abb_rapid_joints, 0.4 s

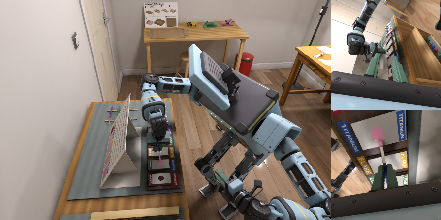R joints 143 24 -102 99 -73 94 12, 493 -111 85, -9 -16 -98, 87 -49 0, 8. L joints 70 72 -24 114 -29 71 -149, 416 231 192, -13 -97 -21, -12 22 -97, 28. Torso joints 257. Base. Camera 887 565 972, -42 -65 -63, -83 55 -1
T_ROB_R: MoveAbsJ [143.0,23.9,-101.9,99.1,-73.3,93.5,12.0], vmax, fine, tool0;
T_ROB_R: g_MoveTo 7.9;
T_ROB_L: MoveAbsJ [70.0,71.5,-23.8,114.3,-28.8,71.1,-149.1], vmax, fine, tool0;
T_ROB_L: g_MoveTo 28.1;
Set_torso [257.5];
Set_base [0.0,0.0,0.0];

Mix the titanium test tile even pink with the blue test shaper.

T_ROB_R: MoveAbsJ [143.4,22.4,-101.0,95.6,-72.5,95.1,10.3], vmax, fine, tool0;
T_ROB_R: g_MoveTo 5.2;
T_ROB_L: MoveAbsJ [70.1,71.5,-23.8,114.3,-28.9,71.1,-149.0], vmax, fine, tool0;
Set_base [0.0,0.1,0.0];
